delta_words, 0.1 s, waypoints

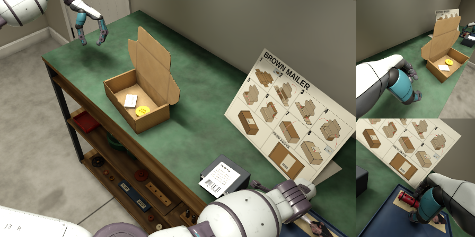R 344 994 550, 5 100 3, 73 -6 69, 47, tips 22 24 153, 30 92 155, 6 92 154. L -366 869 1253, -4 85 -52, -96 -18 -23, 37, tips 21 -29 153, 30 -87 154, 6 -87 154. Base. Camera 1866, -1 73 68, 100 1 0

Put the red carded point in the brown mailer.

R down 5 away 1 tipaway 0 close 1t500500500i500499500m500499500 L down 1 tipaway 0 close 1t500500500i500500500m500500500 B500500500
